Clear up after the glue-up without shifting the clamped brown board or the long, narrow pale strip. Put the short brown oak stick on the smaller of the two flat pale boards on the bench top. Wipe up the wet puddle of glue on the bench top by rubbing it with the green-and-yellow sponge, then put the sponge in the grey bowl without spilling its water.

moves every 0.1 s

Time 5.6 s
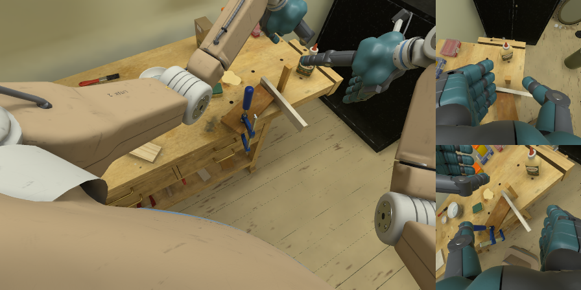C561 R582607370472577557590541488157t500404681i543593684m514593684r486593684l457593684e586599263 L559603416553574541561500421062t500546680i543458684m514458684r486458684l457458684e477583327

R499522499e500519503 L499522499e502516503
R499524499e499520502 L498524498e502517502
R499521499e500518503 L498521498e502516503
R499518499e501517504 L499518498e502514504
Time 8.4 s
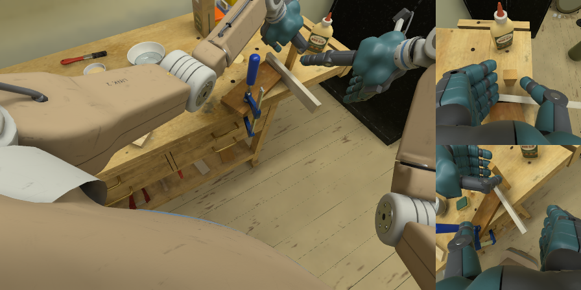C561 R582606369472577557590541488157t500404681i543593684m514593684r486593684l457593684e586600263 L564618422556575536554500416049t500540680i543465683m514465683r486465683l457465683e479577330

L507514502
L503507500t500496500i500505500m500505500r500505500l500505500
Lt500495500i500505500m500505500r500505500l500505500
L498498497i500505500m500505500r500505500l500505500
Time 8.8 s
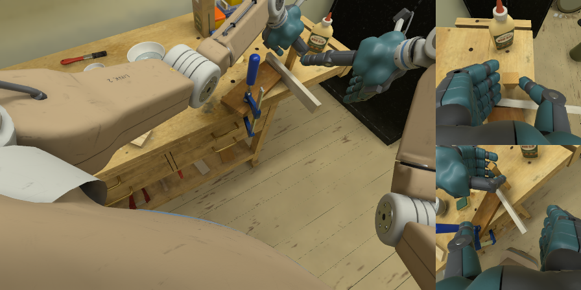C561 R582606369472577557590541488157t500404681i543593684m514593684r486593684l457593684e586600263 L566621423556574536554500416040t500536680i543470684m514470684r486470684l457470684e481574330

Lt500496500i500505500m500505500r500505500l500505500
Lt500496500i500505500m500505500r500505500l500505500
Lt500496500i500505500m500505500r500505500l500505500
Lt500496500i500505500m500505500r500505500l500505500
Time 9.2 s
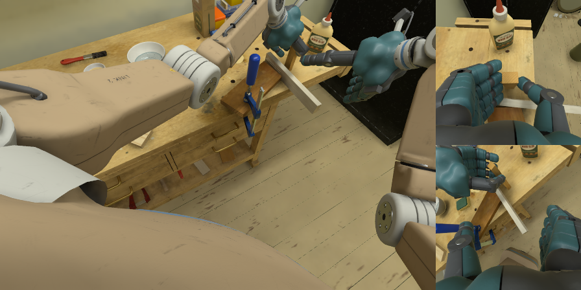C561 R582606369472577557590541488157t500404681i543593684m514593684r486593684l457593684e586600263 L566621423556574536554500416029t500532680i543477683m514477683r486477683l457477683e481575330

Lt500496500i500505500m500505500r500505500l500505500
Lt500496500i500505500m500505500r500505500l500505500
Lt500501500i500505500m500499500r500500499l500505500
L498497497i500506500m500499500r500499500l500506500
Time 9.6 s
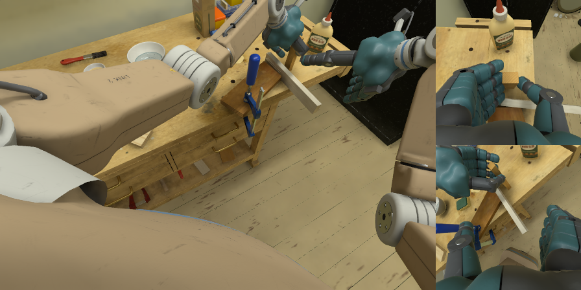C561 R582606369472577557590541488157t500404681i543593684m514593684r486593684l457593684e586600263 L566621423556574536554500416026t500531680i543480684m514480684r486480684l457480684e481575330

L499488497
L499478497
L498465497i500506500l500506500
L494458497500501500500
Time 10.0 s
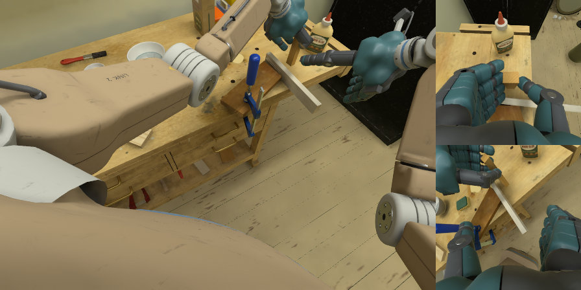C561 R582606369472577557590541488157t500404681i543593684m514593684r486593684l457593684e586600263 L566611423556574537554501416026t500533680i543481684m514481684r486481684l457481684e481574331

L482461494500504500500
L467472490500507500500t500499500i500506500l500506500
L454486487499509499500
L447495486499510499500
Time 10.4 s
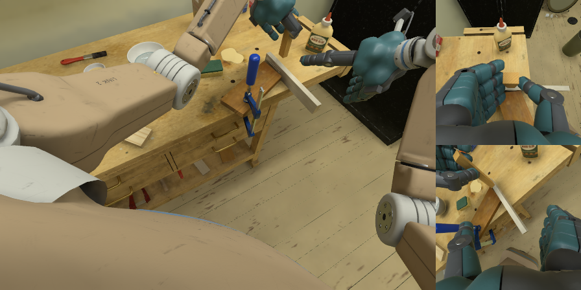C561 R582606369472577557590541488157t500404681i543593684m514593684r486593684l457593684e586600263 L551601419560574531545501411026t500533681i543481684m514481684r486481684l457481684e471579333

R498498499 L445500485499510500500i500507499l500502499
L446500485499511500500
L447500485499511500500
L445500485499511500500t500499500
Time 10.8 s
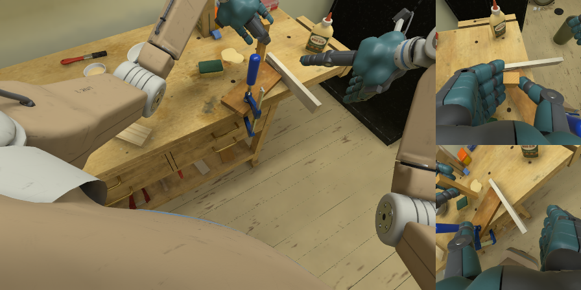C561 R582606369472577557590541488157t500404681i543593684m514593684r486593684l457593684e586600263 L528601412563574522531501405026t500533681i543482684m514482684r486482684l457482684e451586333

L446499484499511500500i500506500
L446499484499511500500t500496499i500502499m500502499r500502499l500502499
L446500484500511500500t500488496i500505498m500505498r500505498l500505498
L447500483500510500500t500481494i500508497m500508497r500508497l500508497
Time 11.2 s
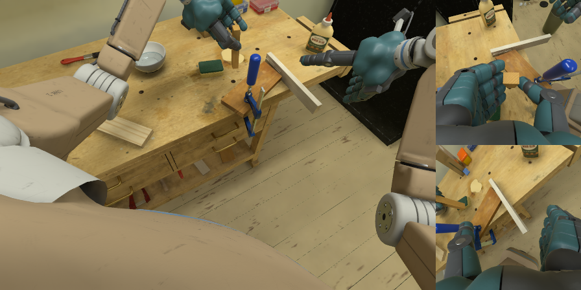C561 R582606369472577557590541488157t500404681i543593684m514593684r486593684l457593684e587600263 L505602406566574512516501401024t500532680i543483683m514482683r486482683l457483683e429586331

L447499482499510500500t500480493i500509497m500509497r500509497l500509497
L447499480499511500500
L448499479499511500500
L448499478499511500500
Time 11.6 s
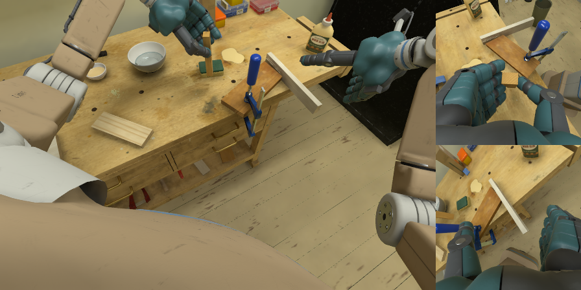C561 R582606369472577557590541488157t500404681i543593684m514593684r486593684l457593684e587600263 L486602398567574502503500400022t500531679i543483683m514483683r486483683l457483683e409582327

L449499477500511500500
L449499476500511500500
L450499474499510500500
L451499473499510500500
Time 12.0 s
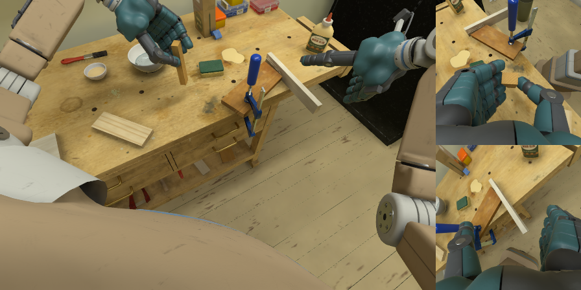C561 R583606369472577557590541488157t500404681i543593684m514593684r486593684l457593684e587600263 L464603388566574492487500401022t500530679i543483683m514483683r486483683l457483683e390575319

L452499472500511500500
L452499471500511500500
L453499471500510500500
L453499471499510501500
